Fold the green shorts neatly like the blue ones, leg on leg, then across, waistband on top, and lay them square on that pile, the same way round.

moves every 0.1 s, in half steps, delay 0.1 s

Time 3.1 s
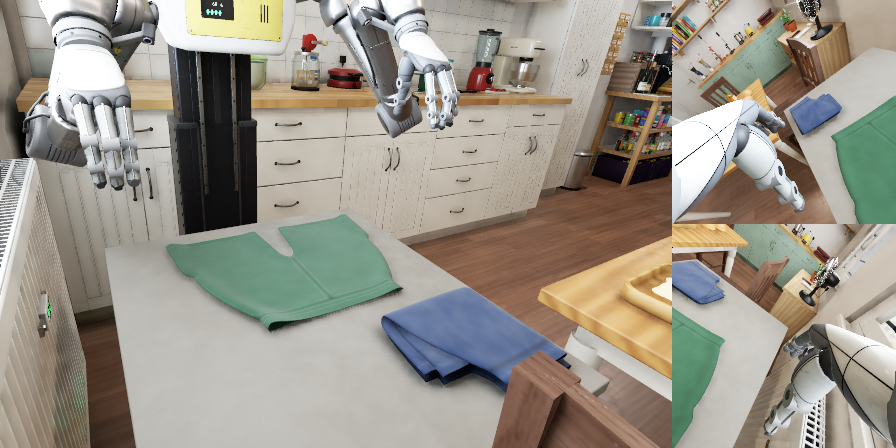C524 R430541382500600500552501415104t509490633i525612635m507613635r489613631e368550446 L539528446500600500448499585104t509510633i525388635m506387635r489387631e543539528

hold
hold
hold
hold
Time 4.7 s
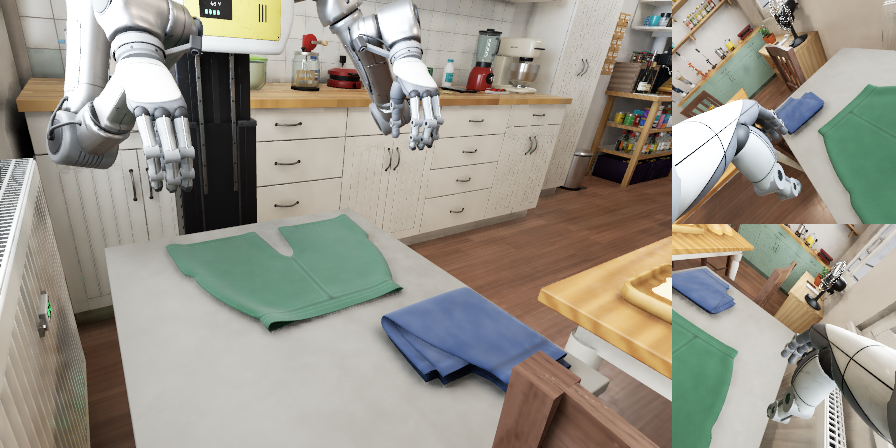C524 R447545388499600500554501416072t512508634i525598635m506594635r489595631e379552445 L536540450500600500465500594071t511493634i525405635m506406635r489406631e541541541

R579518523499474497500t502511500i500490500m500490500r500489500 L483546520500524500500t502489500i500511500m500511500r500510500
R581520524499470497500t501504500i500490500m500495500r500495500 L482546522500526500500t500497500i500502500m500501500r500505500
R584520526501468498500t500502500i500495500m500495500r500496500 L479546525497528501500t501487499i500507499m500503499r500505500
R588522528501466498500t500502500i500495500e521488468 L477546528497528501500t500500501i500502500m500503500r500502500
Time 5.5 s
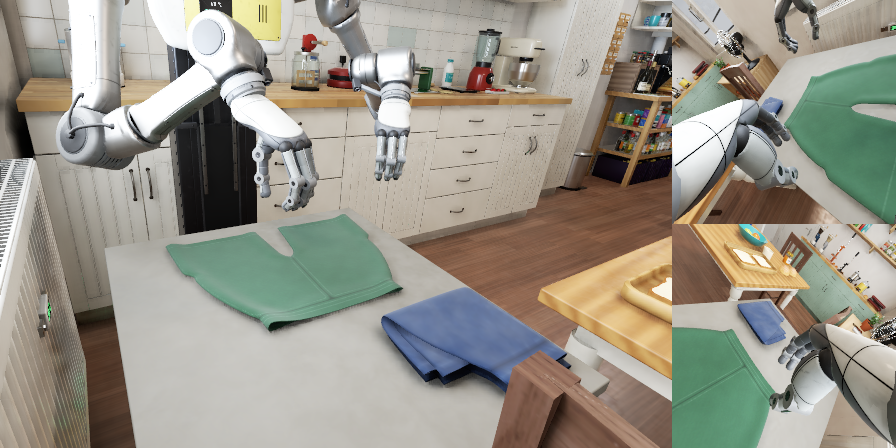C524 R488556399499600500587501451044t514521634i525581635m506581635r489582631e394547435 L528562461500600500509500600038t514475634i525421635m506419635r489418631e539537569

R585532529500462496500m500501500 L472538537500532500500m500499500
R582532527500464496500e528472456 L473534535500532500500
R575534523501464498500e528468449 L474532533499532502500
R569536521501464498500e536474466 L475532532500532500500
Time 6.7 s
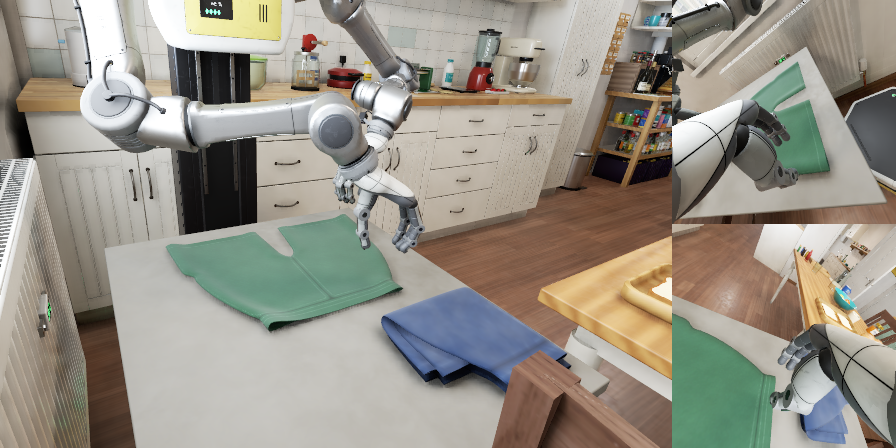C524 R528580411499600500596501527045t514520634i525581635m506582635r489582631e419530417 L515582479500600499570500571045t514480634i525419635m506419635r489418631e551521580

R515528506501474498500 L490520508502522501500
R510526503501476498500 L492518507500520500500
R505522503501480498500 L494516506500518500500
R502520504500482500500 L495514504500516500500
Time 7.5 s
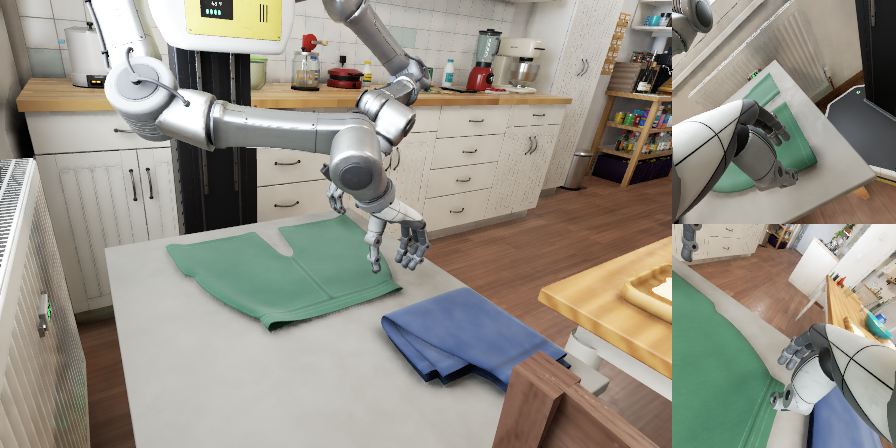C524 R531590412500600500586500552045t514520634i525581635m506582635r489582631e427525416 L513590481500600500585500552045t514480634i525419635m506419635r489418631e556519574

hold
R499496502500500500500
hold
R497498501
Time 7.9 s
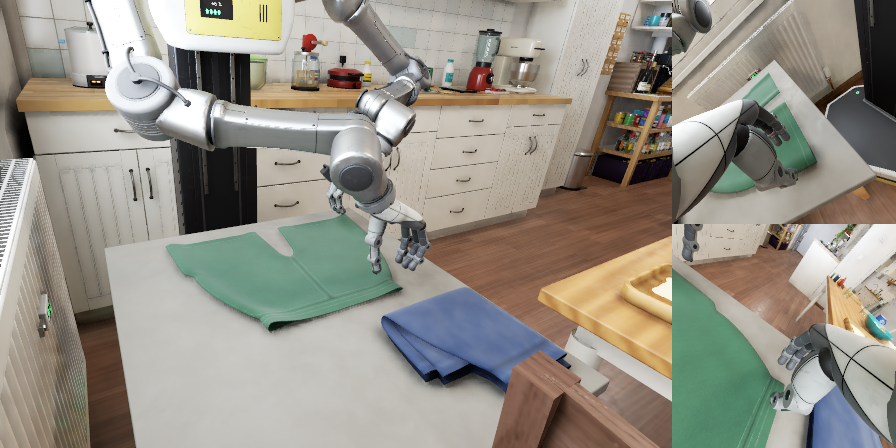C524 R532589412500600500585500552045t514520634i525581635m506582635r489582631e427525416 L513589481500600500585500552045t514480634i525419635m506419635r489418631e556519574

R496498500
R495498501 L495498501
hold
hold
hold
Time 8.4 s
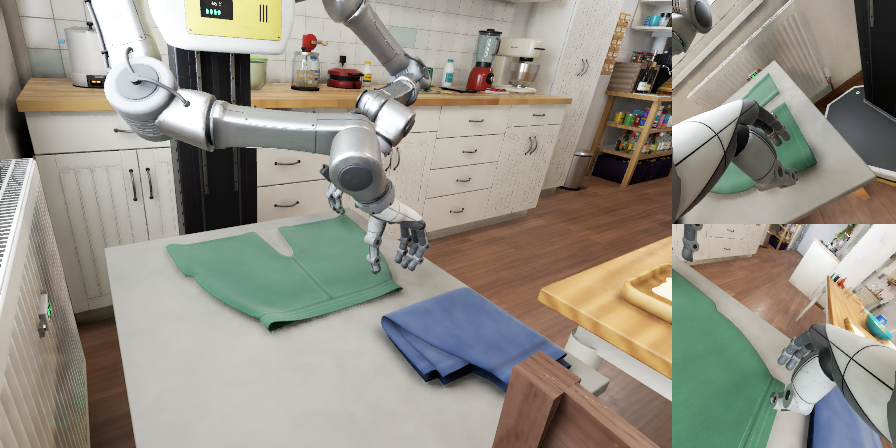C524 R531590412500600500586500552045t514520634i525581635m506582635r489582631e427525416 L513589481500600500585500552045t514480634i525419635m506419635r489418631e556519574

R498508499 L497508501
R498518499 L496518500
R498522499 L496522500
R498520499 L496522500
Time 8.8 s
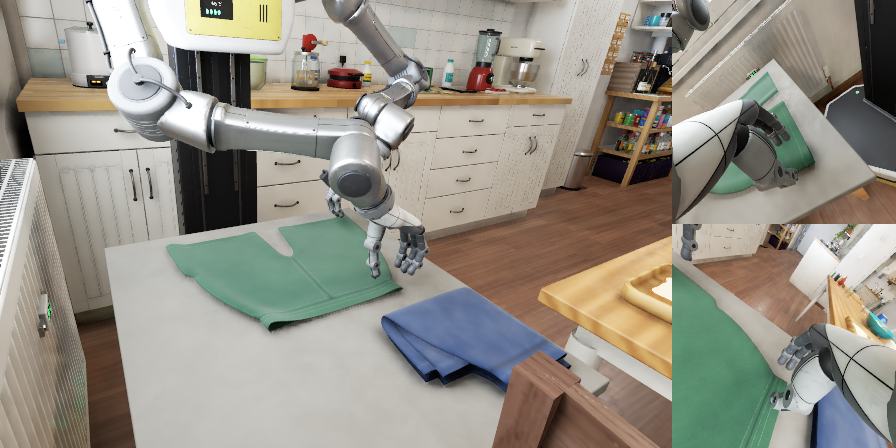C524 R531593412500600500585500552045t514520634i525581635m506582635r489582631e428525417 L512593481500600500585500552045t514480634i525419635m506419635r489418631e555521573

R498520499 L497522501
R498518499 L497518501
R498514499 L497514501e492512498
R497510501 L496510500
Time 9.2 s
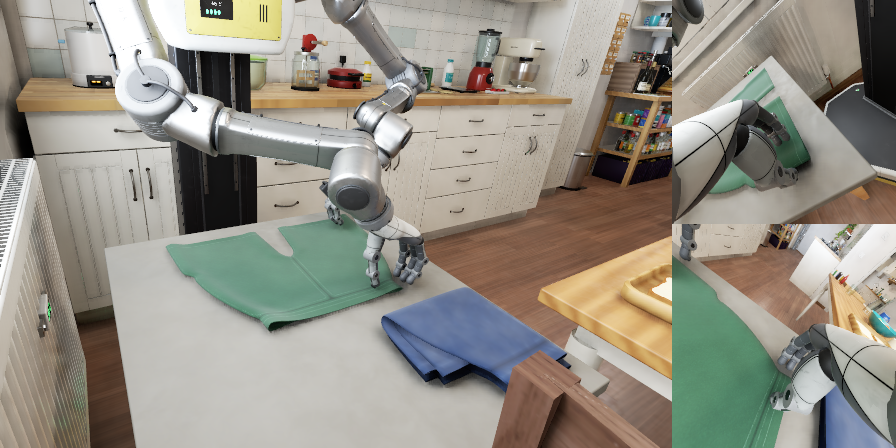C524 R531598411500600500586500552045t514520634i525581635m506582635r489582631e430526418 L512597481500600500585500552045t514480634i525419635m506419635r489418631e553523573

R497504501 L496506502
R497502501 L499502502
hold
L497500501
hold
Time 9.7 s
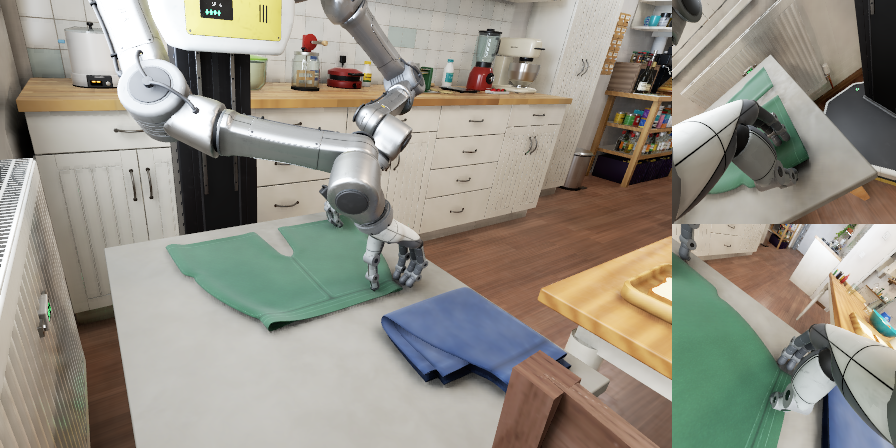C524 R531598411500600500586500552045t514520634i525581635m506582635r489582631e430526419 L512598481500600500585500552045t514480634i525419635m506419635r489418631e553523573

Li500499500
Rt500501500i500498500m500498500r500498500 Lt500498500i500501500m500501500r500502500
R497502501t501505500i500495500m500495500r500495500 L499502502t501495500i500505500m500505500r500505500
Rt501508500i500492500m500492500r500492500 Lt501492500i500508500m500508500r500508500
Rt502510500i500495500m500495500r500495500 L499502502i500503500r500504500
Rt501504500i500495500m500495500r500495500 Lt501489498i500506499m500503499r500504500
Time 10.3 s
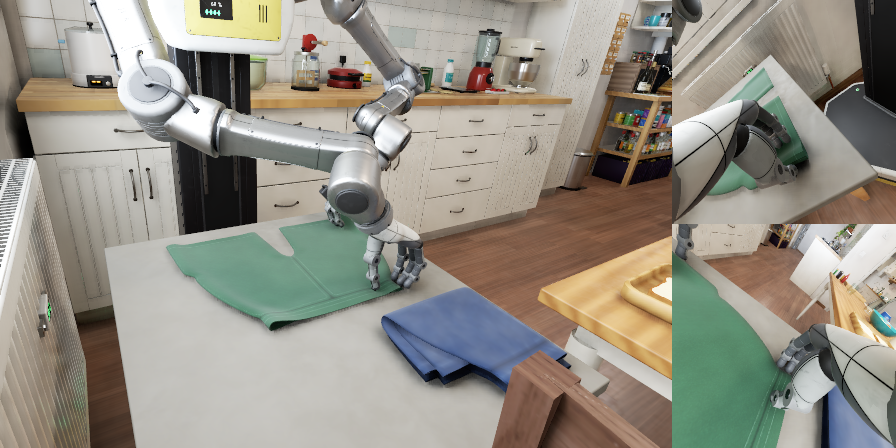C524 R531598411500600500586500552035t514524634i525575635m506575635r489576631e430526419 L512598481500600499585501552034t515474634i525424635m506424635r489425631e553523573

Rt501504500i500496500m500496500r500496500 Lt502478494i499513497m500506498r500504500
Rt501504500 L500502500t503470489i499518495m500508497
Lt502477491i499515495m500508498r500504500
Rt500506499i499496499m500498499r500497500 Lt500489496i499508498m500506499r500504500
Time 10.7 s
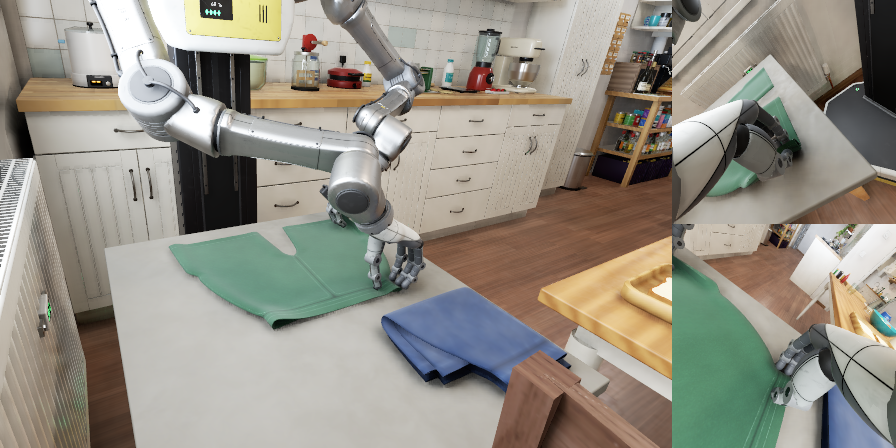C524 R532598411500600500586500552028t515527634i525571635m506571636r489571631e430526419 L512599481500600500585500552002t519452628i524436633m506431633r489429631e553523573

Rt501517495i499490497m500494498r500494500 Lt499495499i499507499r500504500
Rt502522494i499488497m500493498r500494500 Lt498499501i499505500m500501501r500504500
Rt501515496i499493498m500495499 Lt498502502i500504500r500504500
Rt499503500i500498500r500497500 Lt498504502i500502500m500500501r500504500
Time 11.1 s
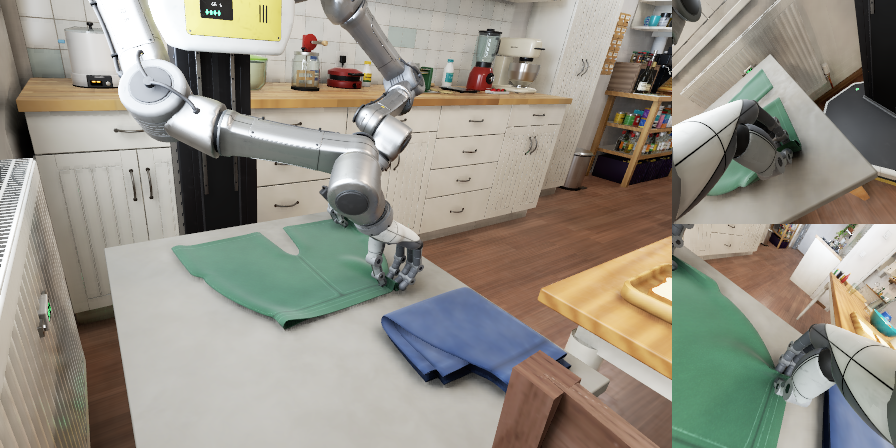C524 R531599411500600500585500552005t517542631i524562633m506565634r489565631e430526419 L512599481500600500585500552001t518453630i524437634m506435633r489435631e553523573

Rt499498501i500499500m500499500r500497500 Lt498505502i500501500m500500501r500503500
R497500501t499497502i500500501r500497500 Lt498505502i500499500r500502500
Rt499496502i500501501m500499501r500497500 Lt499505502i500499501m500499501
Rt499495502 Lt499504502i501498501r500501500
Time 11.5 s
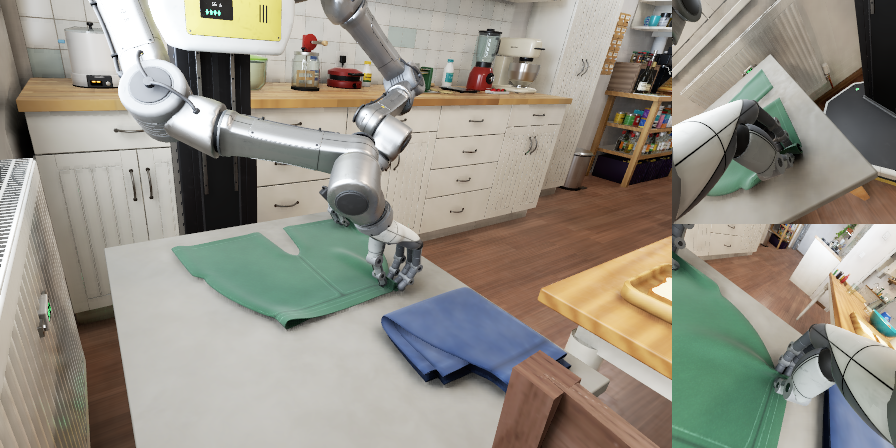C524 R532599412500600500585500552007t517540632i524562634m506565634r489562632e430526419 L512599481500600500585500552007t517459633i524437634m506435634r489438631e553523573

Rt499496501r500497500 Lt499503501
Rt499496501m500499500 Lm500500501r500502500
L497502501
Rt499498501i500499500m500499500 Lt500499500i500500501
Rt500507498i500494499m500496499 Lt501490497i499505499m500502499
Rt501518493i499488496m500493497 Lt502479492i499510496m500506498
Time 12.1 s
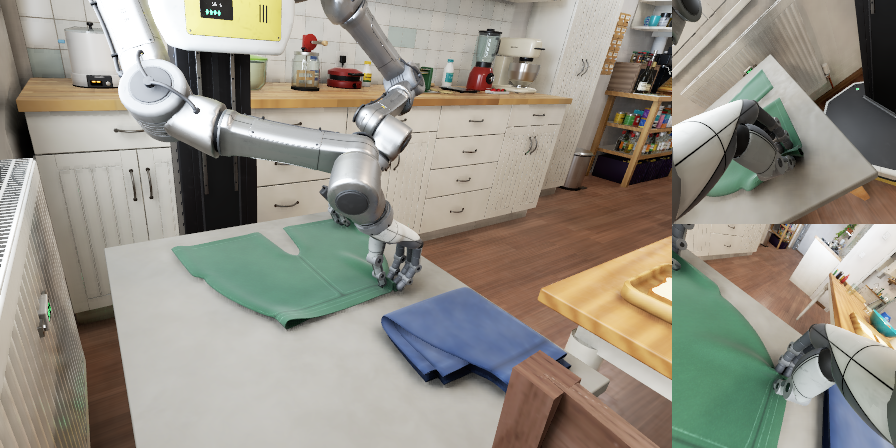C524 R532599412500600500585500552008t517539633i524562635m506564635r489559632e430526419 L512598481500600499585500552009t517462634i524438635m506435635r489440631e553523573

Rt503526488i498484493m500490496r500499500 Lt503472488i498515494m500509497r500501500
Rt502525489 Lt502476489
Rt502525489i497485494m499491496r500498500 Lt502477489
Rt502525489 Lt502476489i498516494m499506498r500502500
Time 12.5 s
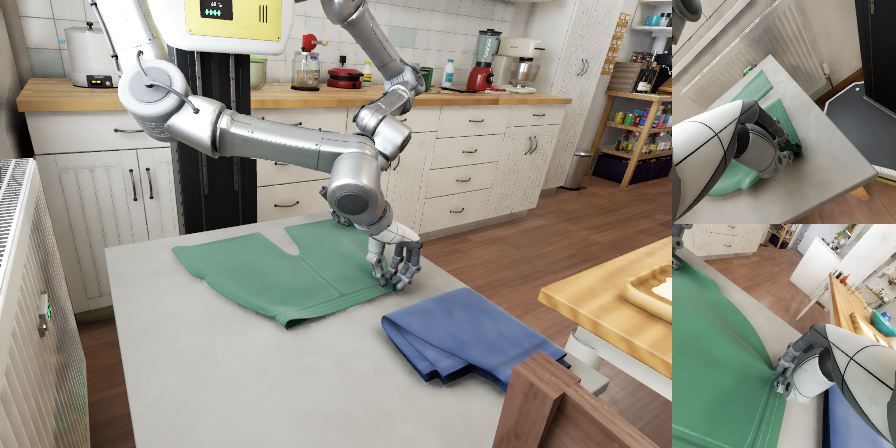C524 R531599412500600500586500552003t517542632i525560635m507562635r489558632e430526419 L512599481500600500585500552000t518455632i524439634m507440634r489441631e553523573

Rt502525489i497484494m499490496r500497499 Lt502476488m499506497
Rt503526489i497483493 Lt502475488m499507497
Rt503526489m499489496 Lt503475488i497517493m500507497r500501500
Rt503527488i497482492r500498500 Lt503475488
Rt503527488 Lt503475488r500501500
Rt503527488m500489495 Lt503474488
Rt503527488r500499500 Lt503474488
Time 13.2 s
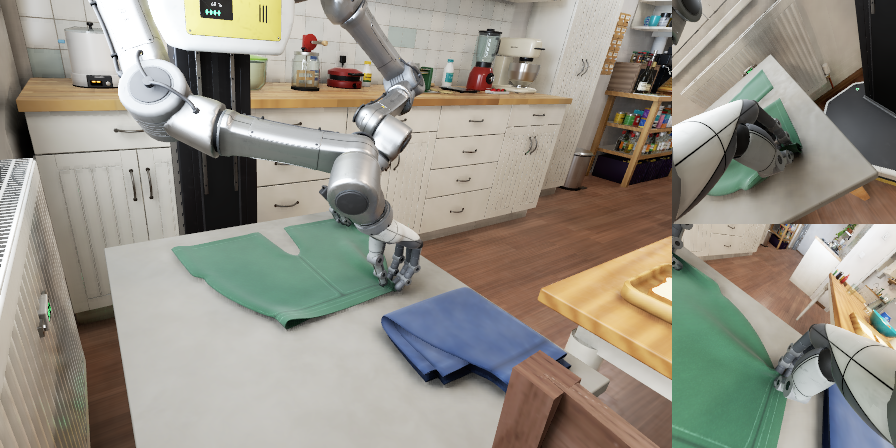C524 R532598412500600500585500552003t517542633i524561635m506561636r489556632e430526419 L512598481500600500585500552000t518454632i525439635m506440634r489443631e553523573

Rt503527488 Lt503474488m500507497
R496498500t503527488 L497496501t503474488i497518493r500501500
R496494500t503527488 L496488500t503474487
R494490499t503527487i498481492r500499499 L490480497t503474487
R492486498t503527487 L487472495t503474487i497519492m499508497r500501500
R489480496t503527487 L481466489t503474487
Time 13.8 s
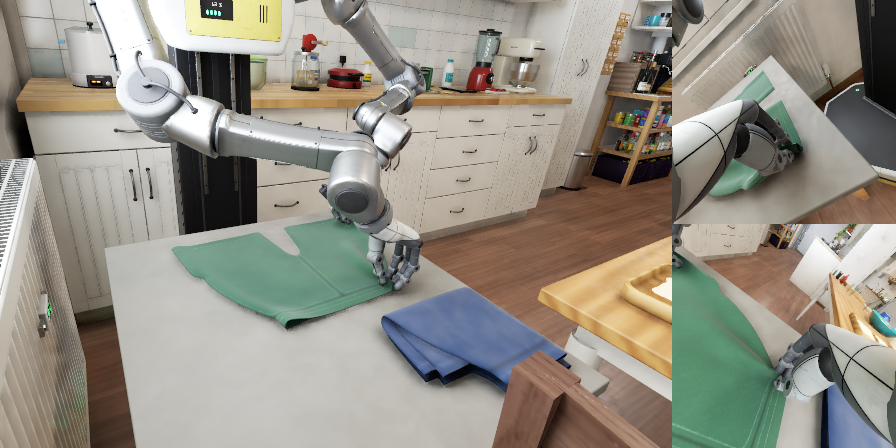C524 R531597411500600500586500552002t517542633i526560635m506562636r489555631e429526418 L511596480500600500585500552000t518454633i524439635m507441634r489444632e553523573

R486478492500498500500t503528487m499488494r500499500 L476460486t503473487
R483476490t503528487 L469456482t503473487i498520492
R481474489t503528487m500487494r500498500 L465452477500498500500t503473487r500501500
R478474487t503528487i494483493 L460448474t503473487m500508496
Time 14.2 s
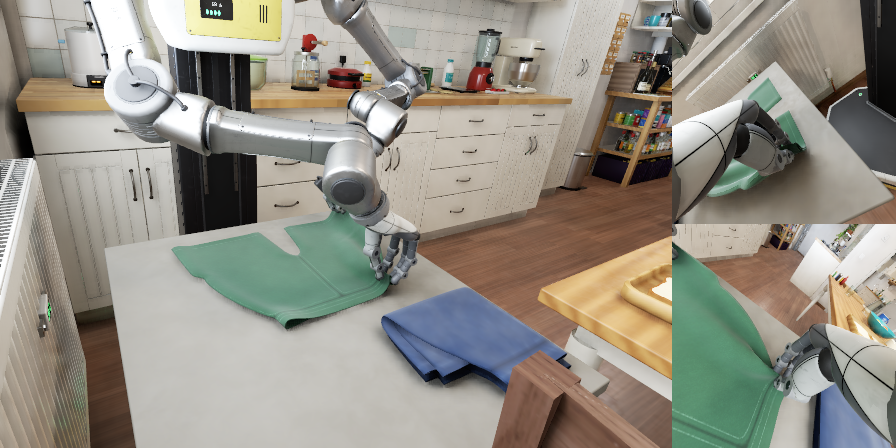C524 R528593409500600500585500553002t517542633i528559635m506562636r489554631e424526415 L506587477500600500585500552000t518454633i524439636m506441635r489444632e553525569

R478472487500498500500t503528487 L456446472t503472486
R474472485t503529487 L454446471t503472486
R474470485t503529486i494482492 L453446470500498500500t503472486e488528453
R474472485502498501500t503529486 L453448470t503472486e484530449
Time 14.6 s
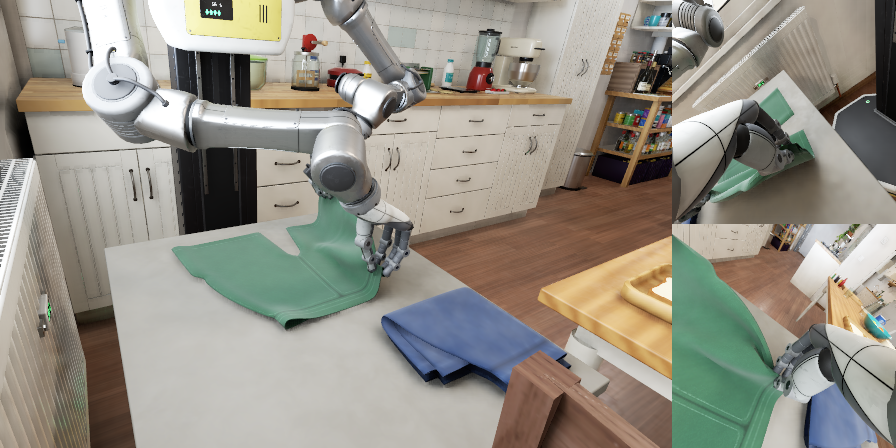C524 R523587406500600500585500553002t517542633i527559635m508561636r489553631e419525411 L497575471500600500585500553000t518454633i524439636m507441635r489445632e551530561

R476472486t503529487i496481492 L453448470t503472486
R475474483500498500500t503529487 L453450470500498500500t503472486
R474476485t503529487 L453452470t503472486
R476476486t504530486m498487494r500499500 L454458471t503472486e445548443
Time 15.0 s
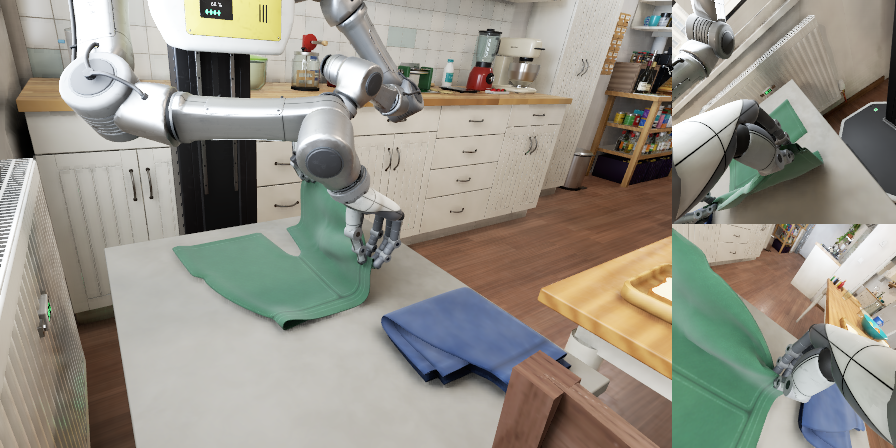C524 R518581403500600500584500554002t517541633i529557635m508561636r489553631e413524407 L487564464500600500584500554000t518454633i524439636m507441635r489445632e548535548

R478478487500498500500t504531486 L457462475t503472486e367588457
R478482490t504531486 L460468477500498500500t503472486e366578459
R478484490t504531486 L461472480t503472486e426538452
R483490490t504531486 L467480481t503472486e472514453
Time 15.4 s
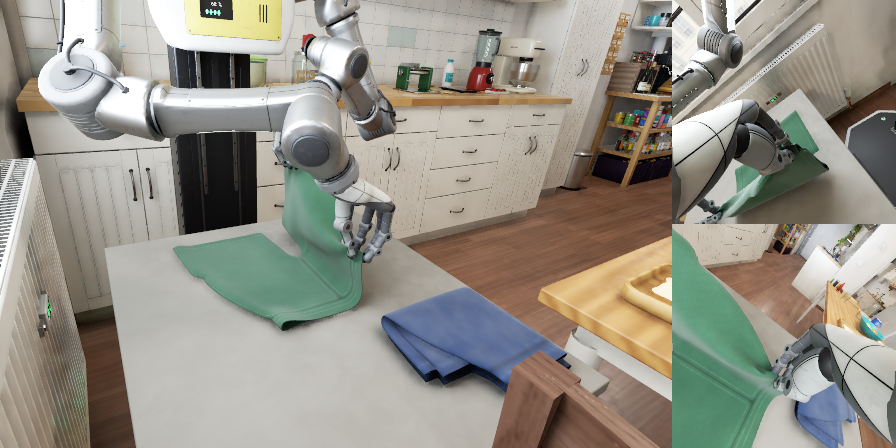C524 R513577400501600500584500555001t517541634i529557635m506561636r489552631e409523405 L478557458500600500583501555000t518454633i524439636m507441635r489445632e526549539

R489494491t504531486 L475488483t503472486e484506463
R491496495t504531486r500499500 L484494491t503472486e491502481
Rt504531486 Lt503472486
R497498501500498500500t504531486 Lt503472486
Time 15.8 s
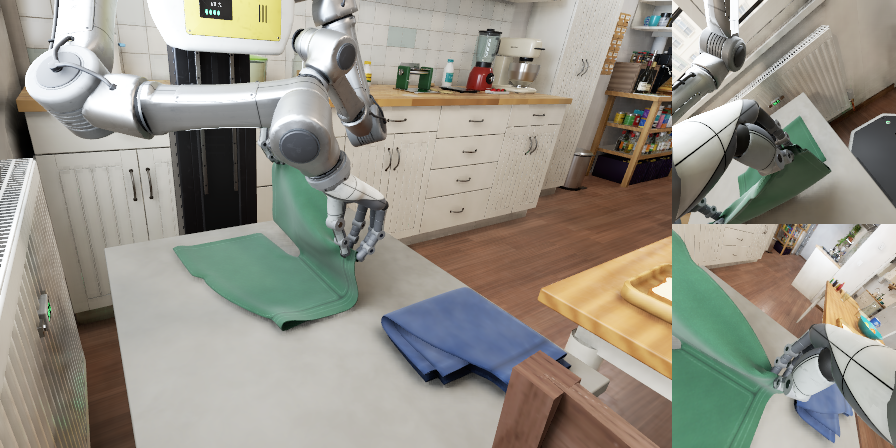C524 R511576398500600500584500555001t517542634i529557635m506561637r489552631e407522404 L474554455500600500583500555000t518454633i524439636m507441635r489445632e523550534

Rt504531485 Lt503472486
Rt504531485 Lt503472486
R499498502t504531485 Lt503472486
Rt504531485 Lt503472486
